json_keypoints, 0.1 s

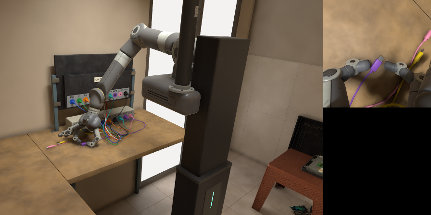R 523 249 9, -10 39 -91, 80 58 16, 29, tips 0 -27 158, 30 125 157, 0 26 160, -30 123 158. Base. Camera -623 775 675, 69 -65 -33, -66 -74 8
{"arm": {"points": [535.6, 201.8, 119.2, 503.4, 234.3, 5.6, 542.9, 262.9, 13.3], "thumb": [0.0, -27.2, 157.7], "index": [30.3, 124.9, 156.8], "middle": [0.0, 25.5, 160.3], "ring": [-30.3, 123.2, 158.4]}, "base": [0.0, 0.0, 0.000]}

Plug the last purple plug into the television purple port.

{"arm": {"points": [535.3, 201.7, 115.1, 507.7, 237.6, 2.3, 538.8, 259.7, 8.4], "thumb": [0.0, -21.2, 158.1], "middle": [0.0, 21.2, 160.3], "ring": [-30.3, 124.3, 157.3]}}
